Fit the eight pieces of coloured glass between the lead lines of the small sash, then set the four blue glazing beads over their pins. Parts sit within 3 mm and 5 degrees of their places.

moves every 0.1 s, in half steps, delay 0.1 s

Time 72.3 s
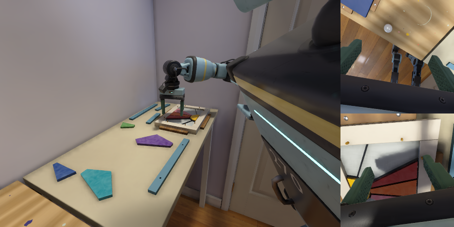C522 R495571422501600499403501523081e570522439 L445519252500600500510500599110e490486193

R380502476502480501500
R380500476500480503500
R380500476500478503500e384484474
R381500477502478501500e387484464
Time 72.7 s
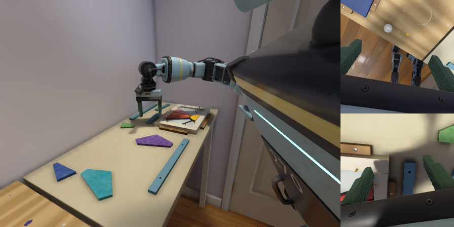C522 R469571417501600499400501508081e544520435 L445519252500600500510500599110e490486193

R392498480502482501500e398486460
R410502483502486501500
R438500490500490503500
R463500495500492503500
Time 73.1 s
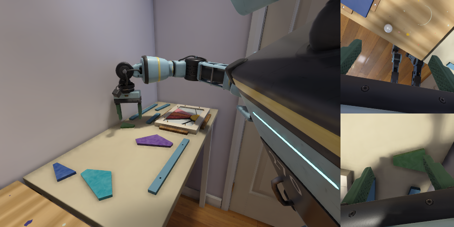C522 R450571413501600500400501496081e525518427 L445519252500600500510500599110e490487193

R483502499
hold
hold
hold
R502510507
